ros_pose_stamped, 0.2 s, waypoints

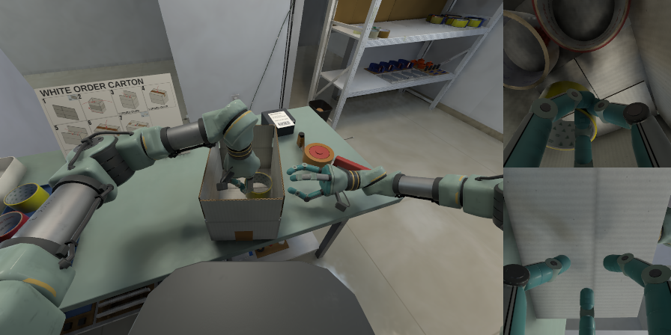R 486 -123 102, 1 100 0, 50 -1 87, 44, tips 0 -30 147, 26 15 146, -26 15 147. L 485 18 78, 8 -6 -100, -1 100 -6, 2, tips 0 7 144, 10 7 143, -1 -8 144. Base. Head 0 46. Camera 107 -2 551, 69 0 -72, 0 -100 0
right_pose: {position: {x: 0.4863, y: -0.1230, z: 0.1024}, orientation: {x: -0.185, y: -0.681, z: -0.685, w: 0.179}}
right_gripper: {position: 0.0442}
right_thumb: {thumb_x: 0.0000, thumb_y: -0.0302, thumb_z: 0.1466}
right_index: {index_x: 0.0260, index_y: 0.0147, index_z: 0.1464}
right_middle: {middle_x: -0.0263, middle_y: 0.0151, middle_z: 0.1471}
left_pose: {position: {x: 0.4846, y: 0.0183, z: 0.0776}, orientation: {x: -0.007, y: 0.999, z: -0.028, w: 0.039}}
left_gripper: {position: 0.0016}
left_thumb: {thumb_x: 0.0000, thumb_y: 0.0067, thumb_z: 0.1438}
left_index: {index_x: 0.0098, index_y: 0.0069, index_z: 0.1427}
left_middle: {middle_x: -0.0012, middle_y: -0.0076, middle_z: 0.1438}
base: {forward: 0.0000, left: 0.0000, turn_left: 0.000}
head: {pan: -0.001, tilt: 0.800}

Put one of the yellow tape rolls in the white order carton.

right_pose: {position: {x: 0.4863, y: -0.1236, z: 0.1024}, orientation: {x: -0.181, y: -0.681, z: -0.686, w: 0.179}}
right_gripper: {position: 0.0452}
right_thumb: {thumb_x: 0.0000, thumb_y: -0.0304, thumb_z: 0.1467}
right_index: {index_x: 0.0258, index_y: 0.0146, index_z: 0.1463}
right_middle: {middle_x: -0.0259, middle_y: 0.0150, middle_z: 0.1470}
left_pose: {position: {x: 0.4756, y: 0.0135, z: 0.0476}, orientation: {x: -0.007, y: 0.999, z: -0.029, w: 0.039}}
left_gripper: {position: 0.0050}
left_thumb: {thumb_x: 0.0000, thumb_y: -0.0046, thumb_z: 0.1368}
left_index: {index_x: -0.0113, index_y: 0.0069, index_z: 0.1317}
left_middle: {middle_x: 0.0065, middle_y: 0.0112, middle_z: 0.1331}
base: {forward: 0.0001, left: 0.0000, turn_left: 0.000}
head: {pan: 0.002, tilt: 0.800}
